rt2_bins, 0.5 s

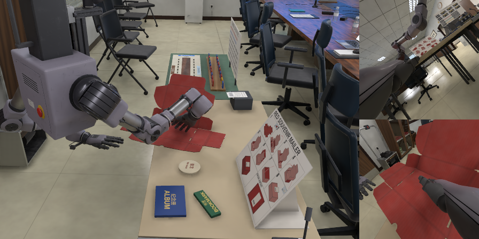R 527 -28 822, -63 16 -76, 57 75 -32, 30, tips 55 104 75, 30 143 97, 5 153 102, -20 146 96, -44 123 84. L 285 197 689, 33 -54 -78, -41 66 -63, 28, tips 55 -104 75, 30 -141 101, 5 -154 101, -20 -145 97, -44 -120 88. Base. Camera -425 -1085 1664, 60 64 -47, 73 -68 1

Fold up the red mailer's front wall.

0 122 126 117 128 128 128 177 128 128 128 128 128 128 128 128 128 127 129 126 128 127 129 164 58 125 127 127 128 179 128 128 128 128 128 128 128 128 128 128 128 128 128 128 128 128 128 128
